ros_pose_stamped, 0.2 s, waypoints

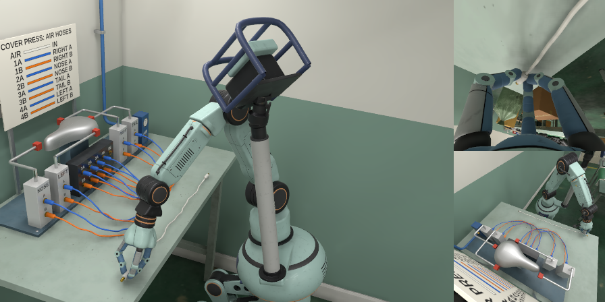R 262 451 32, 6 37 -93, -100 4 -5, 6, tips 0 -23 145, 2 1 144, -7 1 147. Base. Camera -206 1296 919, 23 -87 -44, -95 -30 10
pose: {position: {x: 0.2618, y: 0.4510, z: 0.0322}, orientation: {x: -0.683, y: 0.704, z: 0.113, w: 0.156}}
gripper: {position: 0.0058}
thumb: {thumb_x: 0.0000, thumb_y: -0.0229, thumb_z: 0.1451}
index: {index_x: 0.0020, index_y: 0.0014, index_z: 0.1441}
middle: {middle_x: -0.0073, middle_y: 0.0013, middle_z: 0.1470}
base: {forward: 0.0000, left: 0.0000, turn_left: 0.000}

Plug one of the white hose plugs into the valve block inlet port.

pose: {position: {x: 0.3345, y: 0.3728, z: 0.1075}, orientation: {x: -0.556, y: 0.810, z: 0.091, w: 0.166}}
gripper: {position: 0.0185}
thumb: {thumb_x: 0.0000, thumb_y: -0.0035, thumb_z: 0.1367}
index: {index_x: -0.0207, index_y: -0.0118, index_z: 0.1254}
middle: {middle_x: 0.0226, middle_y: -0.0127, middle_z: 0.1233}
base: {forward: 0.0004, left: 0.0000, turn_left: 0.001}
